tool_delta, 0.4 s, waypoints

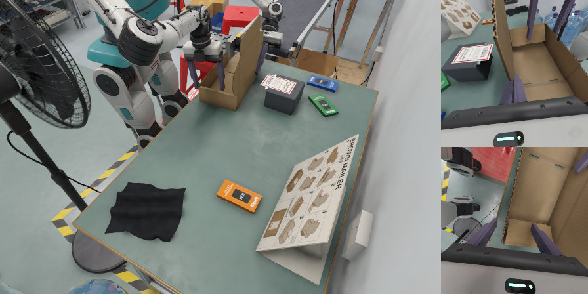R -41 620 850, 13 99 -5, 94 -14 -30, 95. L 145 627 964, -32 59 -74, -92 1 40, 2. Base. Camera 1390, 0 75 66, 100 0 0

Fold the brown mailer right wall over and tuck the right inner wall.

R486492505497499470499 L496504504499501500498 B500500500
